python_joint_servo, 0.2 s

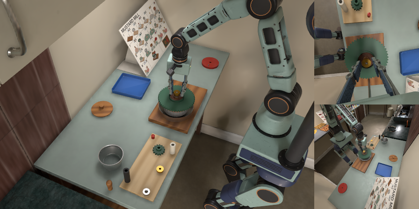R joints 2 20 3 115 -1 44 -106, 458 3 150, 1 0 -100, 95 30 1, 39. Torso joints 374. Base. Camera 12 888 1070, 37 -59 -72, -85 -53 0
arm.servo_j([0.041, 0.349, 0.053, 2.014, -0.021, 0.769, -1.851])
arm.gripper.move(0.039)
torso.move(0.374)
base.move(0.000, 0.000, 0.000)

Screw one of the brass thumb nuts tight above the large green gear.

arm.servo_j([0.053, 0.349, 0.068, 2.015, -0.027, 0.769, -1.915])
arm.gripper.move(0.001)
